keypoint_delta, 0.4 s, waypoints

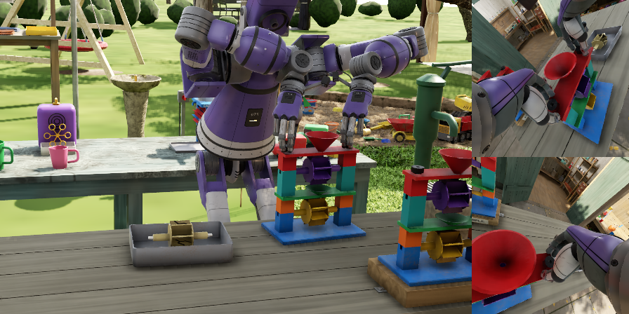R 155 414 1720, 0 100 0, -31 0 -95, 40, tips 14 20 124, 24 74 125, 6 74 126, -10 40 66. L 322 414 1784, 0 100 0, 30 0 95, 39, tips 15 -20 124, 24 -74 125, 7 -74 125, -10 -40 65. Base. Camera 665, 1 25 97, 100 -4 0

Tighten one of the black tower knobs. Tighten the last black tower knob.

R500500500466500495534500503t501502500i500498500m500498500r500500500 L499500500465499495535500505t500498500i500501500m500501500r500500500 B500500500
